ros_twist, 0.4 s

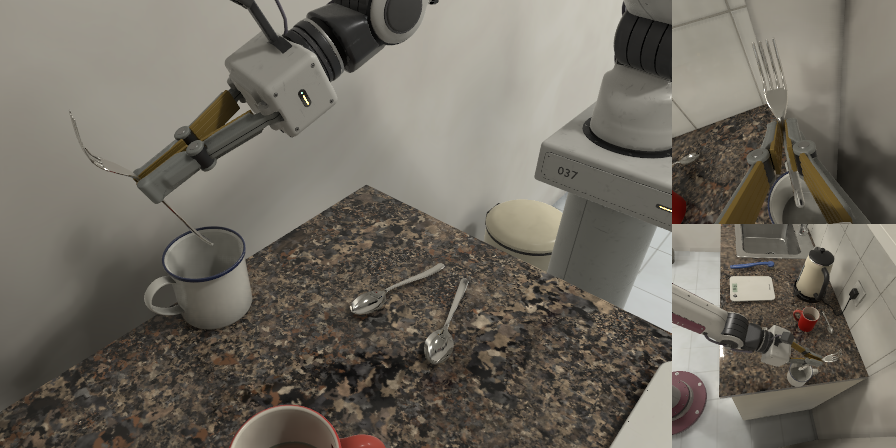R 803 -188 181, 89 -22 -41, -24 -97 0, 6. Camera 976 234 444, -55 -58 -61, -70 71 -4

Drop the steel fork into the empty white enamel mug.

twist: {linear: {x: -0.033, y: 0.007, z: -0.134}, angular: {x: 0.00, y: 0.00, z: 0.00}}
gripper: {position: 0.000}
